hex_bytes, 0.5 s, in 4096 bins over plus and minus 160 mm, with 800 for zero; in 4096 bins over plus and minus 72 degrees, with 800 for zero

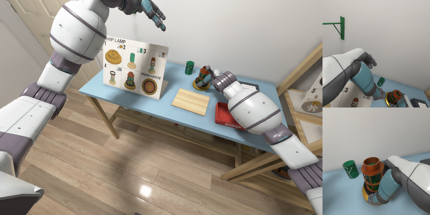R 279 527 648, -40 78 48, 72 -6 69, 80, tips 22 9 153, 35 108 154, 9 110 154. L 2 194 659, 77 64 2, 3 0 -100, 95, tips 21 0 153, 29 -115 155, 6 -115 155. Base. Camera 570, 0 78 63, 100 0 0

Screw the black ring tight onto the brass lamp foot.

8037F57F96357D6A4A74D80880280780281280080180C806800800800800800800349800800800800800800800800800800800800
